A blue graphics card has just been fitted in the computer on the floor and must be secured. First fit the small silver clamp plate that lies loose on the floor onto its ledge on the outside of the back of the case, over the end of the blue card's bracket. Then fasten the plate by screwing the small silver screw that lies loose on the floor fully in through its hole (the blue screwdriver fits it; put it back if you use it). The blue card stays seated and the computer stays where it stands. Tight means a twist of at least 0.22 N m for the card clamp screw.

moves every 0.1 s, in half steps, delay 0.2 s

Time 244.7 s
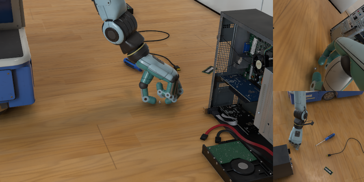C529 R522645495500598483600500500012t521534628i521577629m507552587r488549573l474547567e445490492

Rr500500502l500500502
Rr500500502l500500502
Rr500500502
Rr500499502
hold
R499496502497496498500
R498490503489488498500e505490508
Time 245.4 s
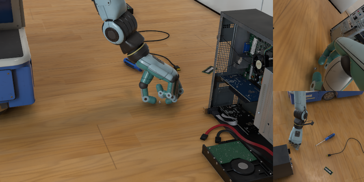C529 R522645495500598483600500500012t521535628i521577629m507551588r488548578l474546571e445490492

R499488506482480496500e506488513
R498492508477474495500
R499496509475470494500
R499500509474470493500
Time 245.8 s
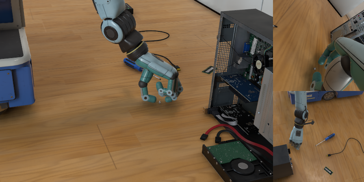C529 R522643495504597476600498508012t521535628i521577629m507551588r488548578l474546571e446489493

R500500507474468493500
R498500508473470495500
R498502508473470495500
R498502508474470493500
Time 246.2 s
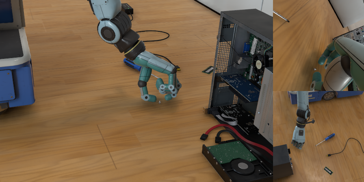C529 R522643496512592463597497525012t521535628i521577629m507551588r488548578l474546571e445490495

R496502507475472494500
R497500505478476494500
R498500503483482497500
hold
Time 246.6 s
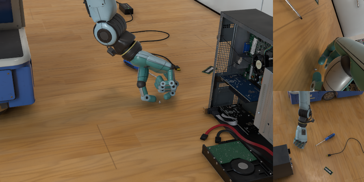C529 R523643496521586454592499540012t521535628i521577629m507551588r488548578l474546571e444491497

R499502502
hold
hold
hold
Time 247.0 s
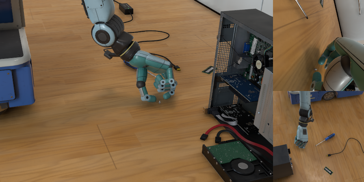C529 R522643496524584451590500544012t521535628i521577629m507551588r488548578l474546571e443492498

R501500498493500496500
R501502498488500493500
R501504498485500493500
R501504498487500494500
hold
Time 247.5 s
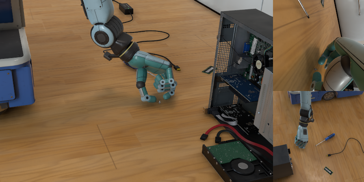C529 R523643496526581447590500544012t521535628i521577629m507551588r488548578l474546571e443493499

hold
hold
hold
hold
